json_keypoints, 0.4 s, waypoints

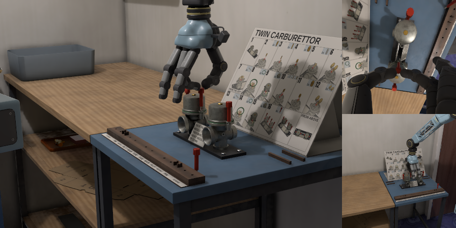R 762 131 943, 1 -1 -100, -100 6 -1, 7, tips 0 -18 158, 30 95 176, 0 13 160, -30 95 176. Base. Camera -172 -953 1232, 59 77 -24, 79 -62 -3
{"arm": {"points": [760.8, 131.7, 1063.2, 775.3, 130.0, 943.3, 748.1, 131.6, 943.1], "thumb": [0.0, -17.6, 157.9], "index": [30.3, 94.9, 176.1], "middle": [0.0, 12.9, 160.0], "ring": [-30.3, 94.8, 176.1]}, "base": [0.0, 0.0, 0.000]}

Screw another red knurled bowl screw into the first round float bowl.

{"arm": {"points": [760.6, 131.0, 1058.5, 771.4, 129.6, 938.6, 751.5, 130.7, 938.5], "thumb": [0.0, -10.7, 154.0], "index": [30.3, 94.8, 176.1], "middle": [0.0, 4.1, 155.7], "ring": [-30.3, 94.7, 176.1]}, "base": [-0.1, 0.0, 0.000]}
